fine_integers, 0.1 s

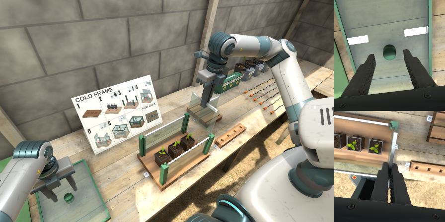R 466 -72 1154, 0 0 -100, 12 -99 0, 5. L 477 543 927, 0 0 -100, 11 -99 0, 58. Base. Camera 74 390 1612, 62 -42 -67, -51 -86 7
46601,-7243,115391,31355,1819,62,538,47678,54294,92749,31363,1805,42,5769,0,0,0

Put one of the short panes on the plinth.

46506,-7359,114415,31385,1820,-43,0,47683,54282,92745,31371,1805,40,5769,4,7,3
